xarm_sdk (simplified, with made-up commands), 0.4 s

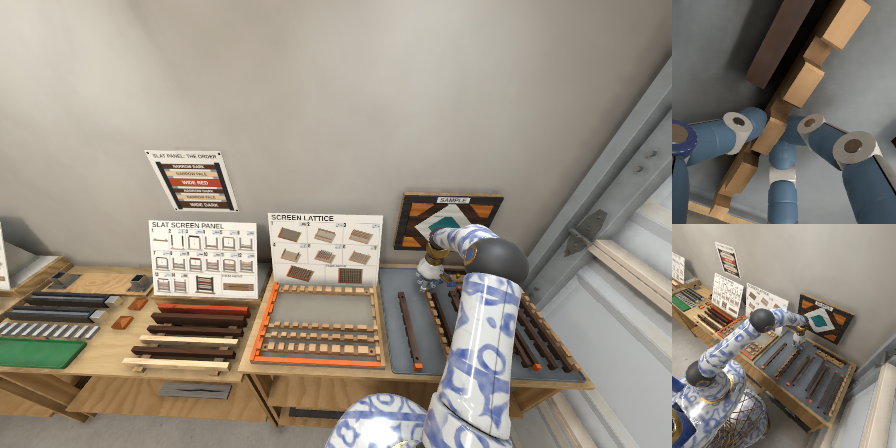R 596 -167 29, 0 0 -100, 0 100 0, 4, tips 0 -20 145, 5 2 147, -5 2 146. Base. Camera 27 154 748, 80 3 -60, 4 -100 0
arm.set_servo_cartesian([596.4, -167.0, 28.6, -179.7, 0.2, -179.9])
arm.set_gripper_position(27)
arm.move_thumb(0.0, -20.4, 145.2)
arm.move_index(4.8, 1.6, 146.6)
arm.move_middle(-5.1, 1.6, 146.2)
base.move(0.0, 0.0, 0.0)

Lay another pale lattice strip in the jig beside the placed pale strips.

arm.set_servo_cartesian([595.7, -167.1, 71.6, -179.7, 0.2, -179.9])
arm.set_gripper_position(144)
arm.move_thumb(0.0, 1.5, 132.9)
arm.move_index(-26.1, -14.6, 118.6)
arm.move_middle(25.5, -14.3, 119.5)
